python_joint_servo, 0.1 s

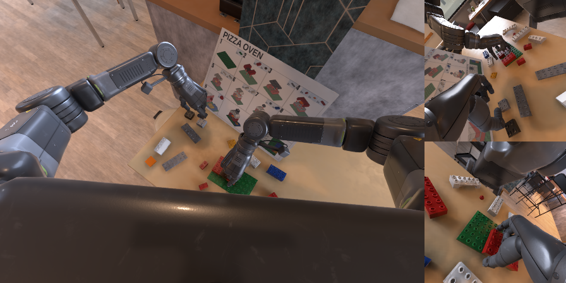R joints 54 31 -98 100 91 -65 -88, 223 -65 22, 1 0 -100, -88 48 -1, 47, tips 15 6 127, 14 92 127, 6 44 68, -10 41 59, -22 41 52. L joints 53 31 -68 77 96 -78 -84, 419 104 93, 0 0 -100, 50 87 0, 22, tips 17 -22 107, 17 -72 108, 6 -44 74, -10 -40 66, -22 -39 60. Torso joints 344. Base. Head 5 66. Camera 56 5 691, 39 3 -92, 9 -100 0
right.servo_j([0.938, 0.538, -1.711, 1.744, 1.589, -1.138, -1.540])
right.gripper.move(0.047)
right.move_thumb(0.015, 0.006, 0.127)
right.move_index(0.014, 0.092, 0.127)
right.move_middle(0.006, 0.044, 0.068)
right.move_ring(-0.010, 0.041, 0.059)
right.move_little(-0.022, 0.041, 0.052)
left.servo_j([0.922, 0.533, -1.182, 1.342, 1.670, -1.360, -1.472])
left.gripper.move(0.022)
left.move_thumb(0.017, -0.022, 0.107)
left.move_index(0.017, -0.072, 0.108)
left.move_middle(0.006, -0.044, 0.074)
left.move_ring(-0.010, -0.040, 0.066)
left.move_little(-0.022, -0.039, 0.060)
torso.move(0.344)
base.move(0.000, 0.000, 0.000)
head.move(0.086, 1.153)

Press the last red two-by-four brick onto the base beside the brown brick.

right.servo_j([0.933, 0.533, -1.718, 1.740, 1.575, -1.132, -1.534])
right.gripper.move(0.069)
right.move_thumb(0.015, -0.013, 0.123)
right.move_index(0.015, 0.106, 0.123)
right.move_middle(0.006, 0.044, 0.074)
right.move_ring(-0.010, 0.040, 0.064)
right.move_little(-0.021, 0.040, 0.056)
left.servo_j([0.922, 0.534, -1.182, 1.344, 1.671, -1.361, -1.471])
left.move_index(0.017, -0.073, 0.108)
left.move_ring(-0.010, -0.040, 0.065)
left.move_little(-0.021, -0.039, 0.060)
